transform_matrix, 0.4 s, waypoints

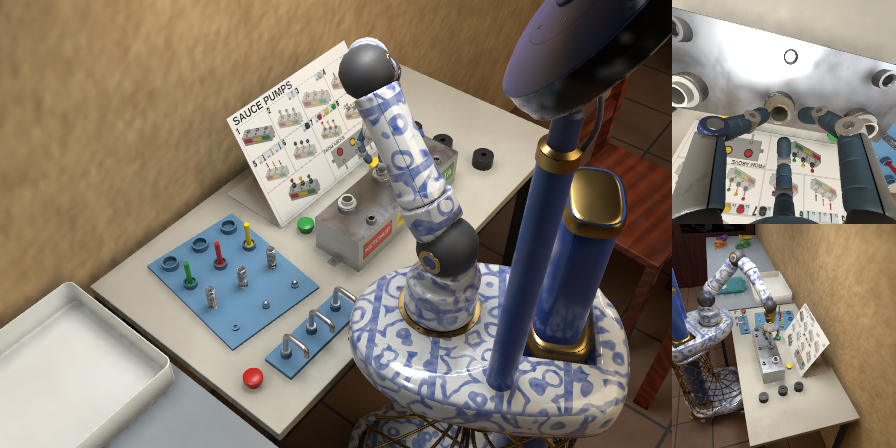R 230 -412 958, 0 0 -100, 74 67 0, 38, tips 0 -28 146, 23 13 146, -23 13 146. Base. Camera 90 937 2153, 13 -68 -72, -99 -17 -1
matrix: -0.672 0.740 0.003 0.230 0.740 0.673 -0.002 -0.412 -0.004 0.001 -1.000 0.958; gripper: 0.038; thumb: 0.000 -0.028 0.146; index: 0.023 0.013 0.146; middle: -0.023 0.013 0.146
base: 0.000 0.000 0.000

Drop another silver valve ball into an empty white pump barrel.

matrix: -0.710 0.704 0.002 0.309 0.704 0.710 0.003 -0.278 0.001 0.004 -1.000 0.966; gripper: 0.040; index: 0.024 0.013 0.146; middle: -0.025 0.014 0.146
